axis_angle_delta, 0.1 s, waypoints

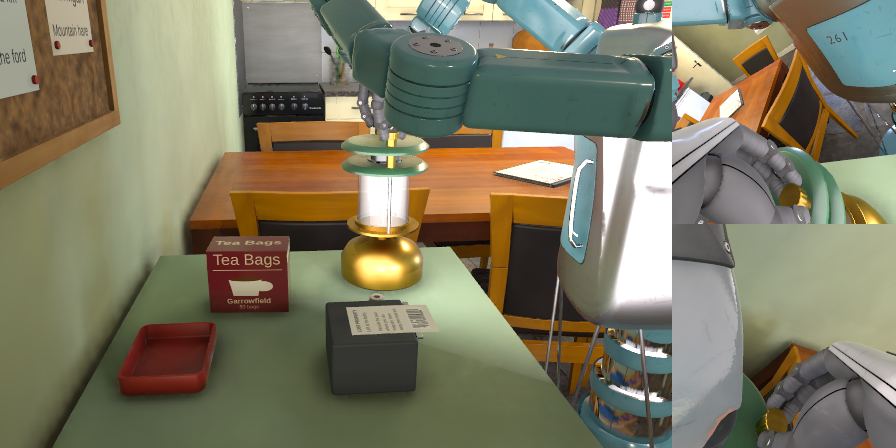R 485 -80 287, 0 0 -100, 95 -32 0, 18, tips 16 30 124, 24 64 125, 6 63 125. L 448 30 285, -1 0 -100, 56 83 -1, 17, tips 15 -31 124, 24 -62 125, 6 -63 125. Base. Camera 312 959 441, 23 -92 -32, -97 -24 0

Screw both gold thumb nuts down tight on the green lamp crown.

right position: 0.0 -0.1 0.1; rotation: -0.08 0.31 0.95 1.6; gripper: 0.3; thumb: 0.1 0.2 -0.1; index: 0.0 -0.1 0.0; middle: 0.0 0.0 -0.1
left position: 0.1 -0.1 0.1; rotation: 0.07 -0.24 0.97 2.0; gripper: 0.3; thumb: -0.1 -0.3 -0.1; index: 0.0 0.2 -0.1; middle: 0.0 0.1 -0.1
base: 0.0 0.0 0.0
